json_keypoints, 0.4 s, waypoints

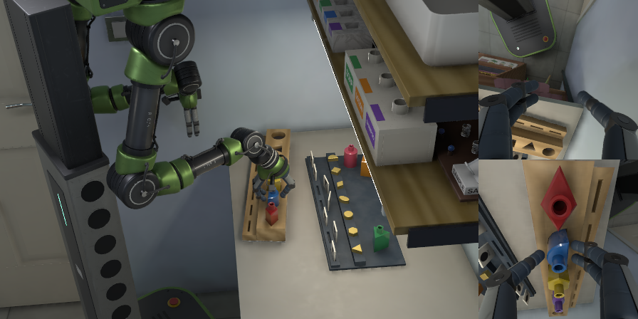R 377 -209 890, 10 18 -98, -84 55 2, 40, tips 0 -30 145, 12 28 147, -12 28 146. L 334 191 939, 0 1 -100, 38 93 1, 60, tips 0 39 145, 12 -38 146, -12 -38 146. Base. Camera -474 -1446 2108, 42 69 -59, 84 -55 -5
{"right": {"points": [365.2, -231.0, 1007.9, 401.9, -225.5, 889.9, 351.7, -192.7, 891.0], "thumb": [0.0, -29.5, 145.2], "index": [11.5, 27.6, 146.6], "middle": [-11.5, 27.6, 146.4]}, "left": {"points": [334.3, 190.2, 1059.3, 349.2, 227.8, 939.5, 319.3, 154.0, 939.1], "thumb": [0.0, 38.8, 145.3], "index": [11.5, -37.9, 146.4], "middle": [-11.5, -37.9, 146.4]}, "base": [0.0, 0.0, 0.000]}

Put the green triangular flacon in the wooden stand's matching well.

{"right": {"points": [369.7, -252.2, 1045.0, 405.6, -249.2, 926.6, 357.3, -213.4, 928.2], "thumb": [0.0, -29.5, 145.7], "index": [11.5, 27.1, 146.5], "middle": [-11.5, 28.0, 146.4]}, "left": {"points": [334.2, 190.2, 1059.3, 349.1, 227.9, 939.5, 319.1, 153.8, 939.1], "thumb": [0.0, 39.6, 145.1], "index": [11.5, -38.2, 146.5], "middle": [-11.5, -38.2, 146.5]}, "base": [-0.1, 0.0, 0.000]}
